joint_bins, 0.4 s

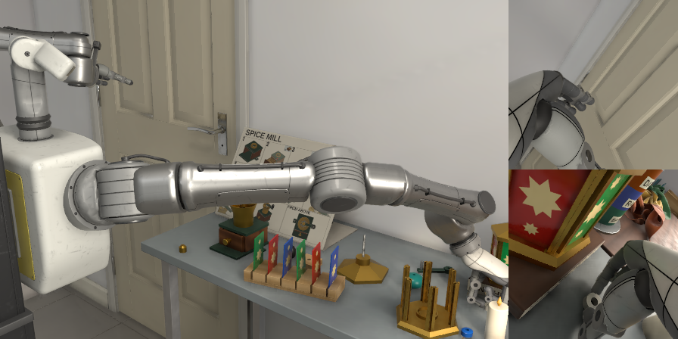R joints 78 71 -116 39 -85 50 -110, 661 -740 4, 0 0 -100, 24 -97 0, 9, tips 17 33 122, 18 69 123, 7 47 80, -11 43 71. L joints -17 126 39 123 -127 79 -9, 576 419 406, 94 -4 -33, -5 -100 -2, 104, tips 9 10 133, 25 -112 135, 7 -113 135, -11 -113 131. Torso joints 634. Base. Camera -516 -1054 690, 73 61 -31, 64 -77 0

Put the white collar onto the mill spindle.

134 132 127 134 125 132 129 0 128 132 127 129 125 126 128 128 124 128 128 126 128 127 128 128 128 128 128 255 128 128 128 128 128 128 128 128 128 128 128 128 128 128 128 128
